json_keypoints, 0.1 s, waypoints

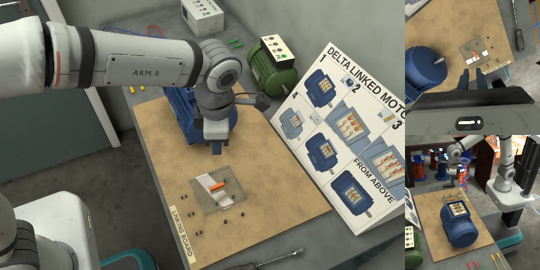R 531 47 222, 0 1 -100, -41 -91 -1, 16. Base. Camera 374 -309 754, 21 59 -78, 92 -39 -5
{"arm": {"points": [530.3, 46.3, 342.0, 538.1, 63.8, 222.1, 523.4, 30.8, 221.8]}, "base": [0.0, 0.0, 0.000]}

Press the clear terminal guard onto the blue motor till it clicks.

{"arm": {"points": [528.0, 36.5, 252.1, 531.1, 54.2, 132.1, 525.6, 18.5, 132.1]}, "base": [-0.6, 0.0, 0.000]}
